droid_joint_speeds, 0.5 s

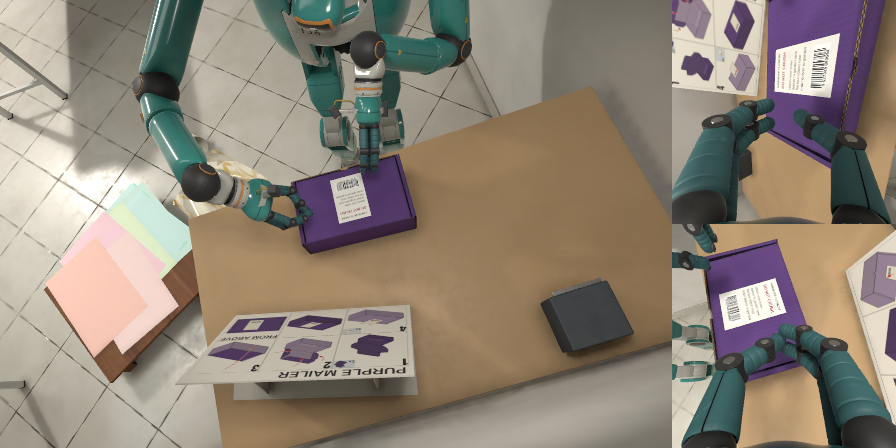R joints 58 41 -36 79 92 -75 37, 543 -87 153, 4 66 -75, 100 -6 0, 0, tips 0 -6 145, 12 3 146, -12 3 146. L joints 25 11 -35 130 -9 -96 46, 438 59 151, 74 -11 -66, -67 -13 -73, 20, tips 0 19 146, 12 -18 147, -12 -18 147. Torso joints 482. Base. Camera 877 138 1022, -32 -16 -93, 2 98 -18

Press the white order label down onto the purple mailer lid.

[-0.04, 0.10, 0.05, 0.11, 0.01, 0.00, 0.10, 0.69, 0.000, -0.053, 0.003, 0.000, 0.049, 0.003, 0.000, 0.054, 0.004, -0.07, 0.14, 0.10, 0.14, 0.04, 0.08, -0.06, 0.65, 0.000, 0.024, 0.000, 0.000, -0.025, 0.002, 0.000, -0.026, 0.001, 0.000, 0.000, 0.000, 0.000]
